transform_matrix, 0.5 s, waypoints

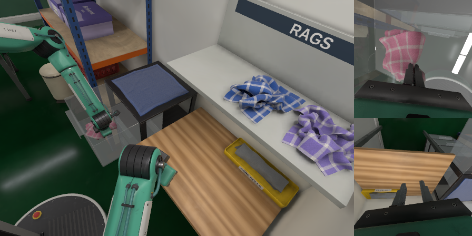R 578 -124 1027, 37 21 -90, -50 87 0, 34. L 418 352 706, -7 40 -91, 24 -88 -41, 3. Base. Camera 464 -350 1575, 34 56 -76, 90 -42 9
right matrix: -0.784 -0.499 0.369 0.578 -0.451 0.866 0.214 -0.124 -0.427 0.001 -0.904 1.027; gripper: 0.034
left matrix: 0.968 0.239 -0.075 0.418 0.248 -0.881 0.402 0.352 0.030 -0.408 -0.912 0.706; gripper: 0.003
base: 0.000 0.000 0.000

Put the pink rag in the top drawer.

right matrix: -0.784 -0.499 0.369 0.578 -0.451 0.866 0.215 -0.124 -0.427 0.002 -0.904 1.027
left matrix: 0.969 0.235 -0.077 0.424 0.245 -0.882 0.403 0.342 0.027 -0.409 -0.912 0.690; gripper: 0.017
